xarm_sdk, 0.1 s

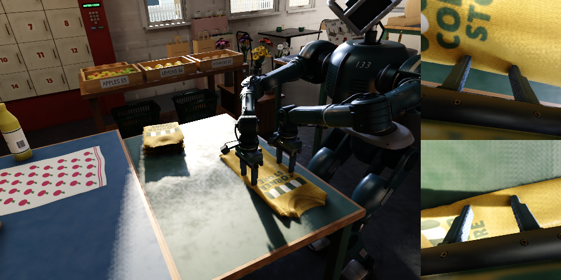R 527 -8 20, 0 0 -100, 0 -100 0, 60. L 366 -5 19, 0 -1 -100, 0 -100 1, 60. Base. Camera 966 688 618, -35 -81 -47, -90 43 -7
right.set_servo_cartesian([527.1, -8.3, 19.6, -180.0, 0.3, -0.2])
right.set_gripper_position(462)
left.set_servo_cartesian([366.1, -5.0, 18.9, 179.7, -0.2, 0.1])
left.set_gripper_position(466)
base.move(0.0, 0.0, 0.0)

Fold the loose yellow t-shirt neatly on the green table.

right.set_servo_cartesian([527.2, -8.3, 15.6, -180.0, 0.2, -0.2])
left.set_servo_cartesian([366.2, -5.0, 15.5, 179.8, -0.1, 0.1])
left.set_gripper_position(444)
base.move(-0.1, 0.1, 0.0)
